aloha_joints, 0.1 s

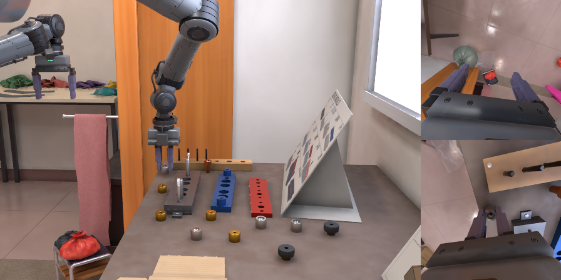R joints 44 58 -81 81 -54 -18 -68, 399 -412 30, 1 0 -100, -11 -99 0, 25. L joints 26 -13 -42 86 21 -115 25, 457 -75 249, 0 0 -100, 0 100 0, 94. Torso joints 561. Base. Camera -973 -479 466, 97 -5 -25, -5 -100 0
[0.454, -0.226, -0.741, 1.498, 0.358, -2.005, 0.430, 1.00, 0.770, 1.007, -1.422, 1.414, -0.950, -0.310, -1.183, 0.27, 0.561, 0.000, 0.000, 0.000]

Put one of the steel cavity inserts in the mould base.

[0.453, -0.226, -0.742, 1.498, 0.359, -2.005, 0.430, 1.00, 0.780, 1.066, -1.407, 1.501, -0.986, -0.317, -1.151, 0.00, 0.561, 0.000, 0.000, 0.000]
